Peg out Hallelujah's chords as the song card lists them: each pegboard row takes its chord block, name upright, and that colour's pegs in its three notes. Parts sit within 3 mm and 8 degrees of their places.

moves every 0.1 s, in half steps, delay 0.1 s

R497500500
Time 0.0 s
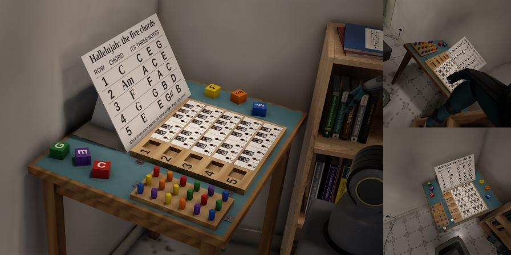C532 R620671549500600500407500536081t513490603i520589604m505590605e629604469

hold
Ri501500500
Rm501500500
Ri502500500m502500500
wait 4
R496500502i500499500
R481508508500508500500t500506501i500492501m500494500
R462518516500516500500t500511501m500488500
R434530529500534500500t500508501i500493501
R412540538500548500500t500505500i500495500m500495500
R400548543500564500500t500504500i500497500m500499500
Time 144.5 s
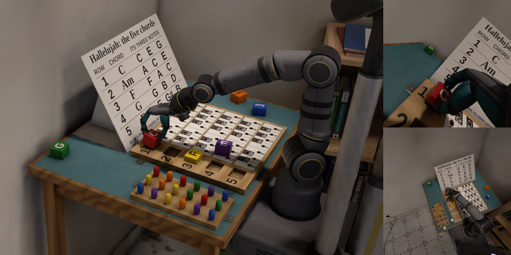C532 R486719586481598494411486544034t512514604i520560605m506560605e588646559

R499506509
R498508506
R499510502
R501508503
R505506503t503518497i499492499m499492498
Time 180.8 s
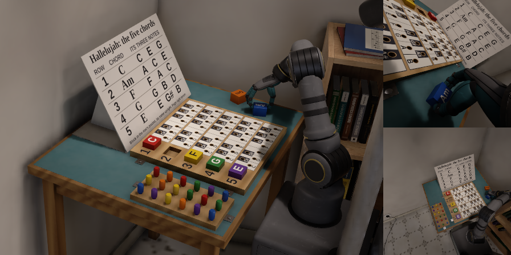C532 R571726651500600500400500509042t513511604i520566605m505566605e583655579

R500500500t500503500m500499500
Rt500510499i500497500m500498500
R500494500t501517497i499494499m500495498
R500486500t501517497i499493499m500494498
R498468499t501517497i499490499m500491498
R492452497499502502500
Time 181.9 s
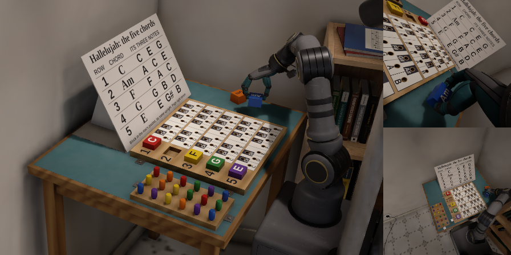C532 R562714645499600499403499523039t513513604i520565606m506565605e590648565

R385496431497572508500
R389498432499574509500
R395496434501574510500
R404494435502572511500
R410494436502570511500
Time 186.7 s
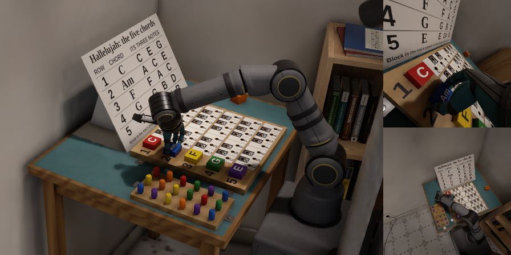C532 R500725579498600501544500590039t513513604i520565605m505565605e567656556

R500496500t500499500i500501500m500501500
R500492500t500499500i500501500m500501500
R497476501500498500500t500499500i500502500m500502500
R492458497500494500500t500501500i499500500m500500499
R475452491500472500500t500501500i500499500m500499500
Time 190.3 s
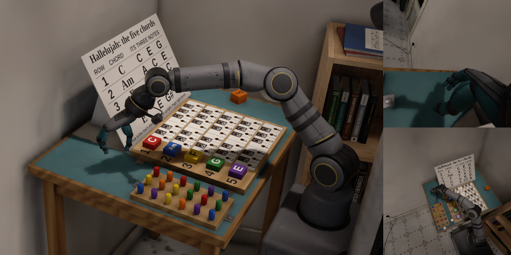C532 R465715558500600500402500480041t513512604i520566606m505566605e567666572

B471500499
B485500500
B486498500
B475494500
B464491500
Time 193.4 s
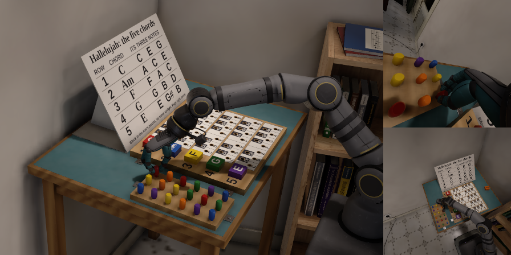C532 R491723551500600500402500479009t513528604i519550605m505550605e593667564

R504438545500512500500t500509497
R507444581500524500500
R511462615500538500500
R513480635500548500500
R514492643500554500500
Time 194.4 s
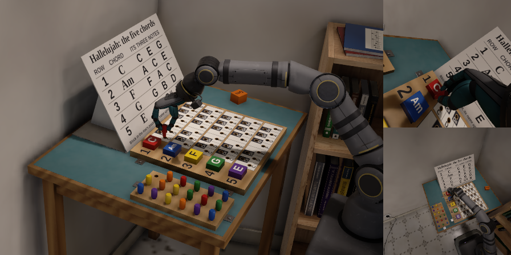C532 R494713589500600499403500525009t513528604i519550605m505550605e597666567

R502534523
R502520508
R501508503
hold
hold
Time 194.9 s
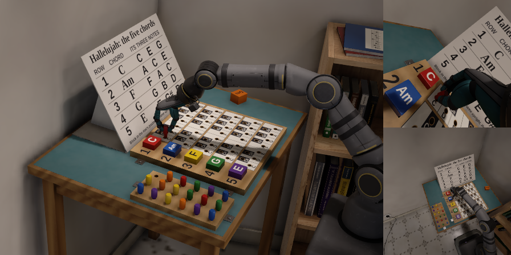C532 R495719596500600500405500531009t513528604i519550605m505550605e596668569

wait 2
R500500507
R500500514
R500500514
R499500509
hold
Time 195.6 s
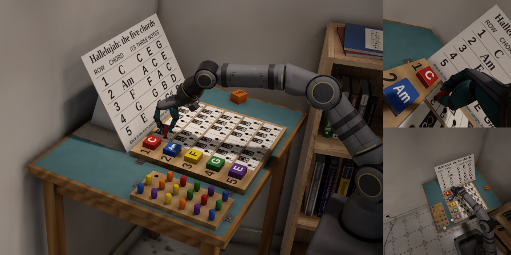C532 R495720597500600500405500531009t513528604i519550605m505550605e596669570

hold
hold
Rt499509497i500496499
hold
hold
R501502503
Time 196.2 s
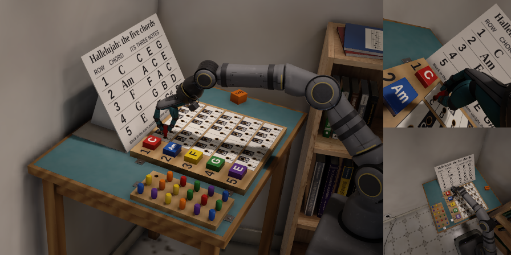C532 R495720597500600500405500531009t513529604i520550605m505550605e596669570

Ri499497499m500494497
R501506503
R500508500
R500510500
R500510500
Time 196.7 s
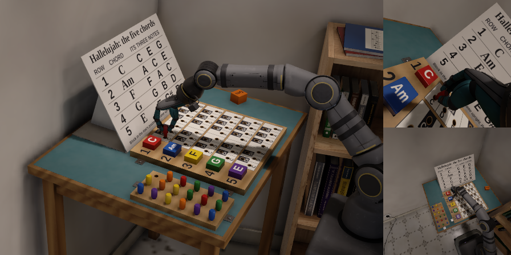C532 R495721598500600500405500531009t512528604i520550605m505550605e596669570

R500508500
hold
hold
hold
R502500501
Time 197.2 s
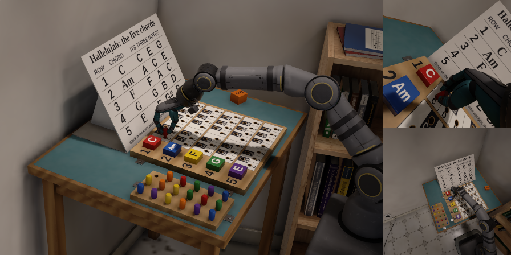C532 R495722598500600500405500531009t512528604i520550605m505550605e595669570

hold
hold
hold
R501506498508500503500
R501510496511500505500t501508497e509486494
R502512494511500505500e509488494
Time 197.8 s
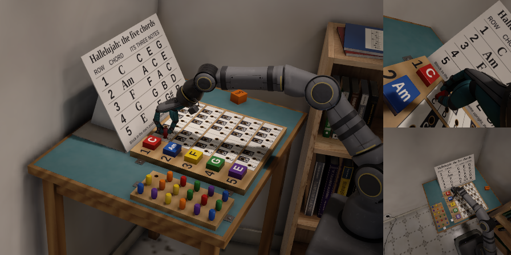C532 R495723598500600501405499531009t512528604i520550605m505550605e596668569

R502510497508500503500t501506498i500498499m500496498
Rt500502500i500499500m500499500
Rt499500500i500501500m500501500
R502498501t499499500i500501500m500502500
R502494501t500498500i500502500m500502500
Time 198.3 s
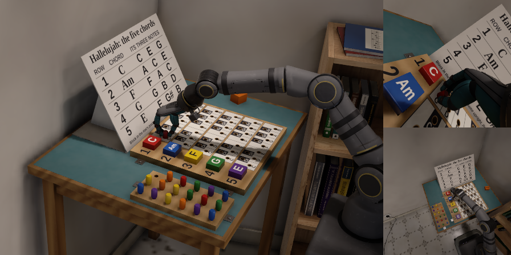C532 R495724597498600506405496531011t513527604i520550605m505551605e597667569

R500478500t500498500i500503500m500502500
R503462492t500495500i500506500m500506500
R510454463498492499500t500495500i500506500
R518456428497484501500
R527470396496474499500i500503500
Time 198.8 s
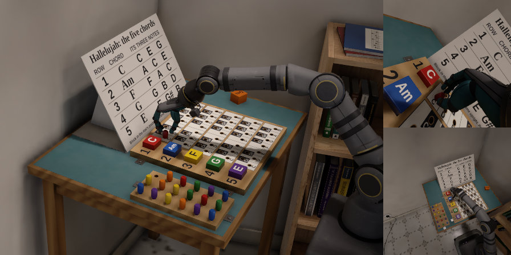C532 R495720596498600506405496530021t512523604i520556605m505557605e598666568

R534484379497466498500
R536494368495460497500
R537498366495458497500t500499500
R538500365495458497500
R537500366495458497500
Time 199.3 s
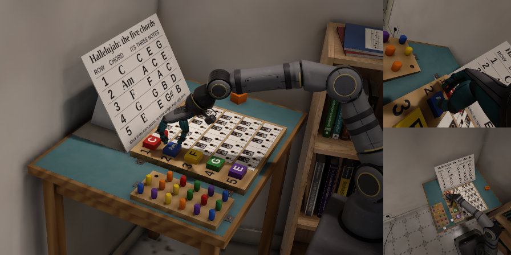C532 R501716572498600503400498508025t512521604i520559605m505558605e606658563

R535502370495462497500
R533504380498468496500e513488487
R525510407498478496500e507492490
R518516435498486499500
R508514465
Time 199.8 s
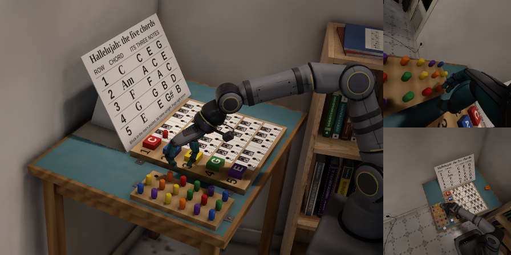C532 R508717547499600501401500483026t512520604i520559605m505558605e610654559

hold
R501504496
hold
hold
hold
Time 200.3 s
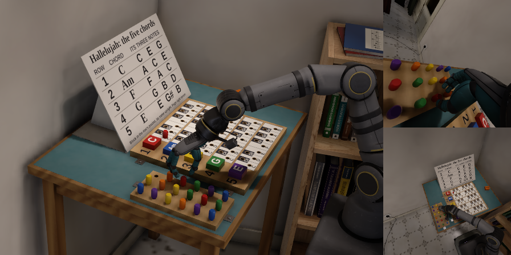C532 R509719542499600500402499480026t512520604i520559605m505558605e610654559

hold
R502512501
R502524501t501501500i500498500m500498500
R502530501t501507500i500493500m500495500
R501528503t500509500
R501518503t500503500i500496500m500495500
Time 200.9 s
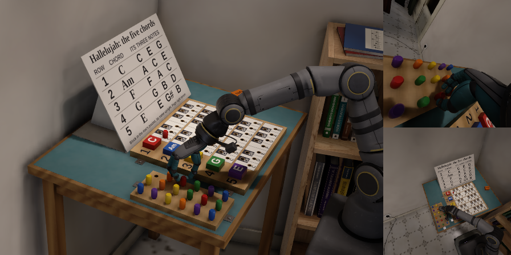C532 R509722542499600500402500480019t513523604i520555605m505555605e609654559

R499510502498500499500t500503500i500496500m500495500
R500504500t500499500i499500500m500499500
Rt501504499i499498499m500499499
Rt501509498i499497499m500498499
R500496500t501510497i500496499m500496498
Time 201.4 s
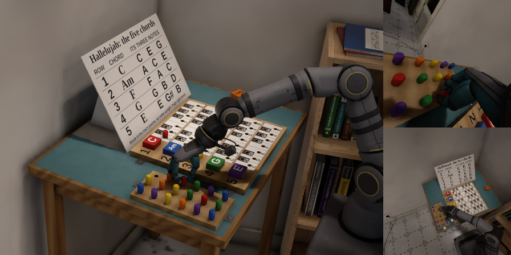C532 R509724542500600500402500480011t513528604i519551605m505552605e608655559

R500490500i500496499
R499482502i499494499m499495498
R501464503t500507498
R501448510
R498440537500508500500
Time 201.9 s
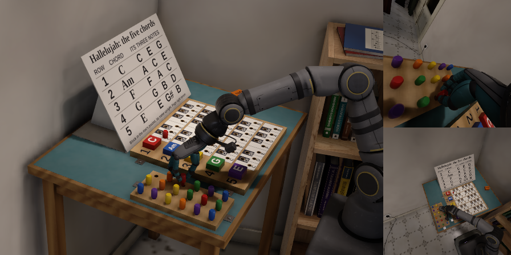C532 R509720542500600500402500480009t513529604i519550605m505551604e610654559

R495442571500516500500
R491460602500526500500
R490478622500534500500
R489492631500542500500
R488498635500546500500
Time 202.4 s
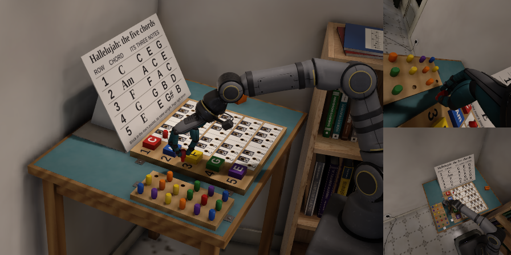C532 R508712558500600499400500495009t513529604i519550605m505551604e611654560

R487500637501550498500
R488500635501550498500
R487500634503550499500
R488500635502550501500
R488500635502546501500
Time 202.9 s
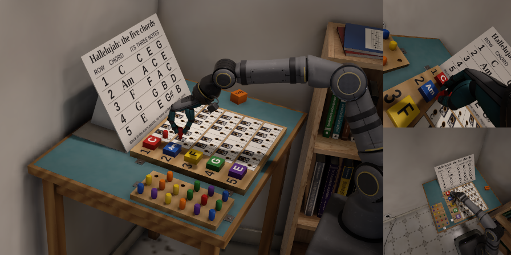C532 R505712586501600499404501529009t513529604i519550605m505551604e608657563

R488502633502542501500
R489512624502536501500t500509498m501496499
R490526611502528501500
R494538579502518501500
R497542546
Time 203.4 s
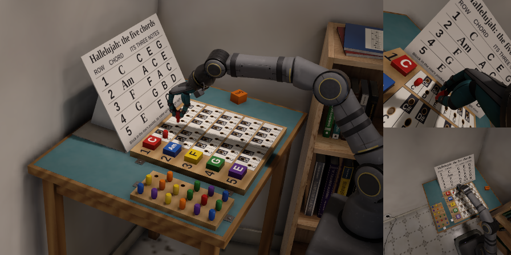C532 R503714611500600499415500553009t512529604i519550605m506551605e600664569

R500532519e496514514
Re501506510
hold
hold
R500500500
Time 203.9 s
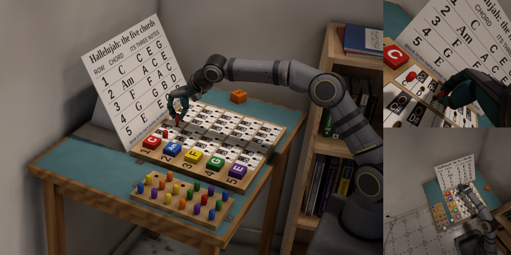C532 R503719615500600500416500555009t512529604i519550605m506551605e599668572

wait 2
R499500497
R499502497
hold
R501504498
R500506500
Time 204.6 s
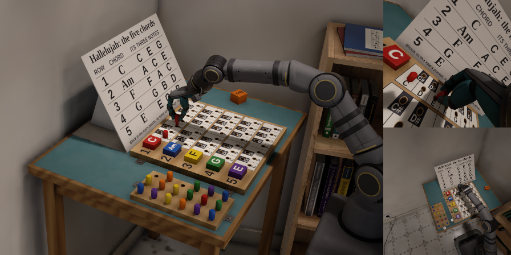C532 R503720614500600500416500555009t512529604i519550605m506551605e599668572

R500508500
R500510500
R500510500
R502508501
hold
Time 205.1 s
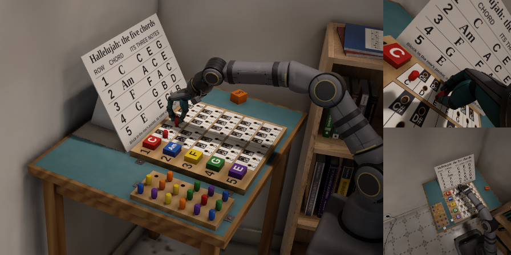C532 R503722614500600500416500555009t512529604i519550605m506551605e599668572

R502502501
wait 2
R501506503496500502500
R501510503495500504500
R502514504495500504500
R502510501t501507498m499497499
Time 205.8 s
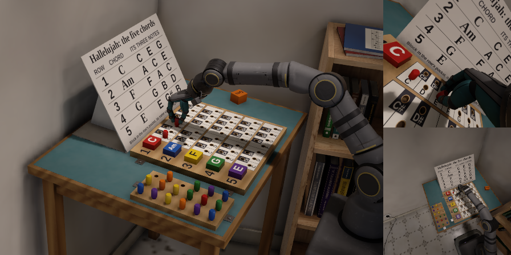C532 R503723614499600499416500555009t512529604i519550605m506551605e599668572

Rt500502499i500499499m500499499
Rt500499500i500501500m500501500
R500500500t500499500i500502500
Rt500498500i500502500m500502500
Rt500498500i500503500m500503500
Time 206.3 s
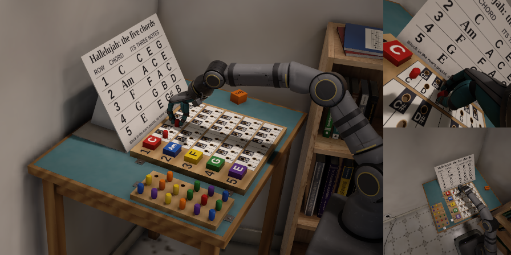C532 R503724614498600498416499555012t512527604i520551605m506552605e600668573

Rt500494500i500506500m500506500
Rt500494500i500506500
Rt501495500
hold
hold
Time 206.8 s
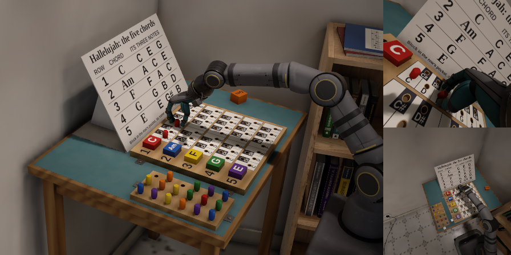C532 R503724614498600498416499555024t512521604i520558605m506558605e600668573

hold
R500494500
R501478498
R502460489
R511454457
R518458421
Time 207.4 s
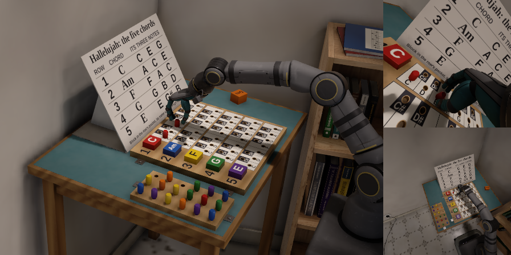C532 R504721613498600498416499555026t513520604i520558605m506558605e600667572

R526472386
R528484368
R531494360
R532498359
R534500360
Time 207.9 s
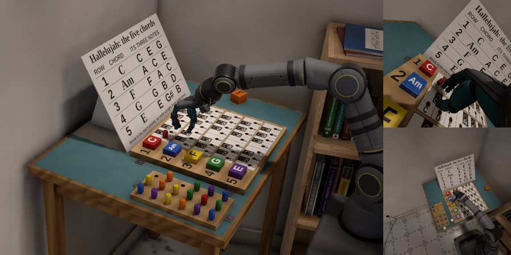C532 R509716587497600498416499555026t513520604i520558605m506558605e608654558

R535500358498498499500
R532500359498488499500
R532498359499474497500
R532500363501454498500
R530500369502436497500
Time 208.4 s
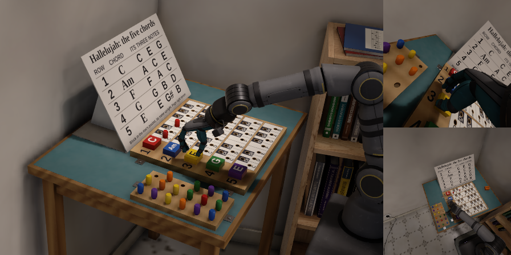C532 R514716561498600498412499548026t513520604i520558605m506558605e615649548

R529500375501426498500
R525500380501422498500
R525500380503424499500
R525502385503432499500
R521510406500448500500
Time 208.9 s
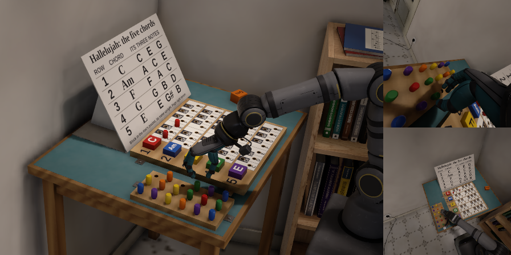C532 R520716535500600500400500500026t513520604i520558605m506558605e621647542

R513514432500466500500
R506514461
hold
hold
hold
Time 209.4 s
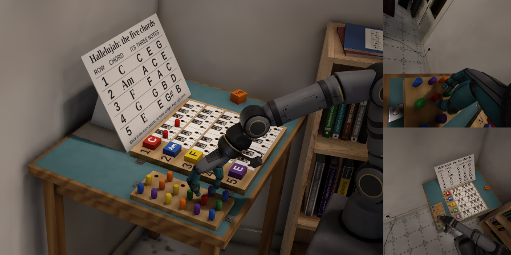C532 R522719524500600500402500480026t513520604i520558605m506558605e621647542

R501500503
hold
hold
R499500502
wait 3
R501512503
R501524503t500503500i500498500m500497500
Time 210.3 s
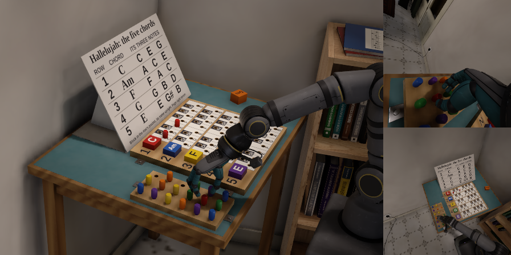C532 R522719524500600500402500480026t513520604i520558605m506558605e621647542

R499530502t500505500i500496500m500495500
R500526500t500505500i500496500
R500518500500498500500t500504500i500495500m500495500
R500510500t500504500i500495500m500495500
Rt500504500i500495500
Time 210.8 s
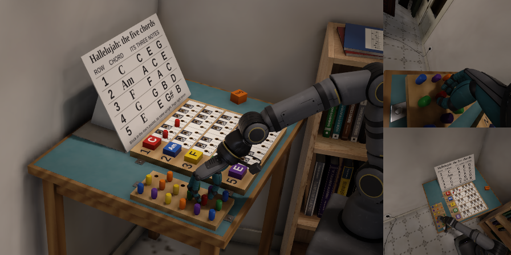C532 R522724524500600500402500480016t513525604i520554605m506553605e619648543

Rt500502500i500499500m500499500
Rt500506498i500498499m499497498
R501498503t501510497i499497499m499496498
R501492503
R501482503t500509497i499495498m500494498
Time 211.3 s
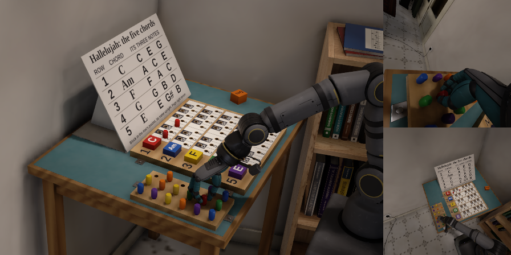C532 R522724524500600500402500480010t513528604i520551605m505551605e619648543

R499462504
R498442513500502500500
R496438547500506500500i500496499
R489444586500512500500
R485464622498516499500
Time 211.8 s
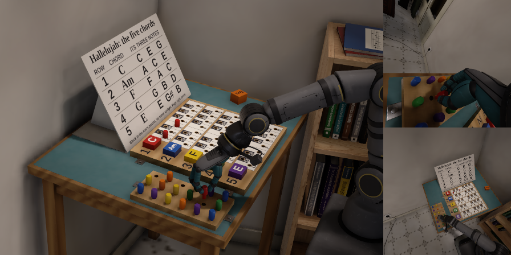C532 R522716526500600500402500481009t513528604i520550605m505550605e622647541

R483480639498520499500
R484494649500524500500e487506542
R485498652500526500500
R485500652500530500500
R483500651500530500500
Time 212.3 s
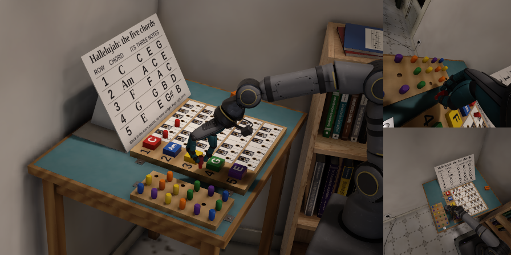C532 R519712552500600500400500495009t513528604i520550605m505550605e621648547

R484500649502532501500
R483500651502532501500
R483500651502532501500
R483502651500532500500
R484502649500532500500
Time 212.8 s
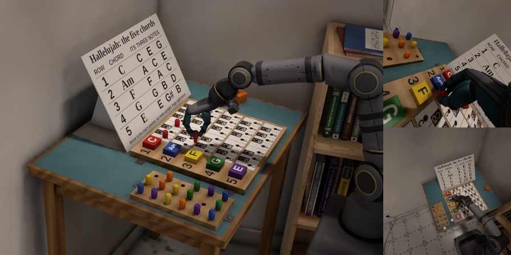C532 R516712583500600499401500516009t513528604i520550605m505550605e616651558

R484500649500530500500
R484500649503528499500
R484502649502524501500
R484512642502522501500
R487522630502518501500
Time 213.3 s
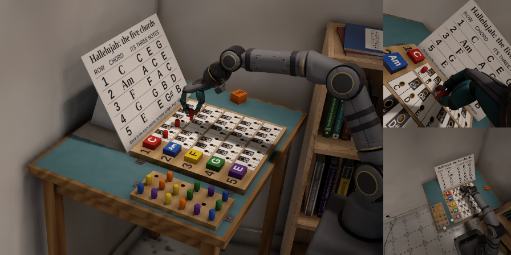C532 R513712613500600499407501536009t513528604i520550605m505550605e607660570

R491536594
R493544558
R496536524
R499520509
hold
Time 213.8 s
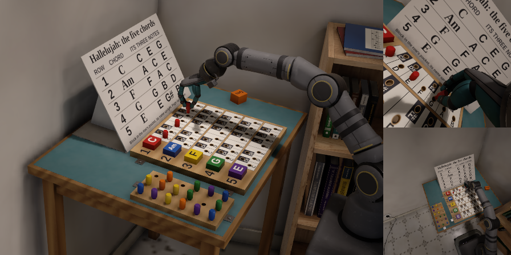C532 R511719631500600499410500543009t513528604i520550605m505550605e600672578

hold
R500500500
Rt499509498
hold
hold
hold
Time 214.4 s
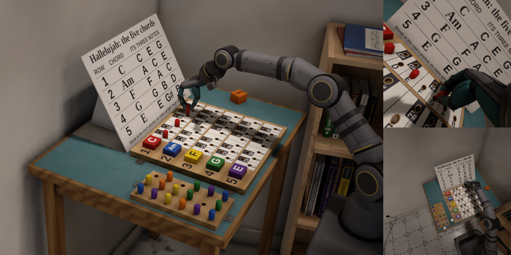C532 R511720632500600500410500543009t513528604i520550605m505550605e601672578

R500502500
R500504500
R500506500
R500508500
R500510500
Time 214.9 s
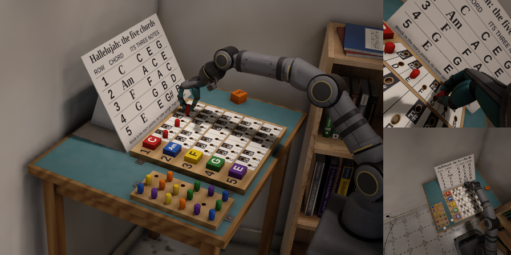C532 R511720632500600500410500543009t513528604i520550605m505550605e601672578

R500512500
hold
R502506501
hold
hold
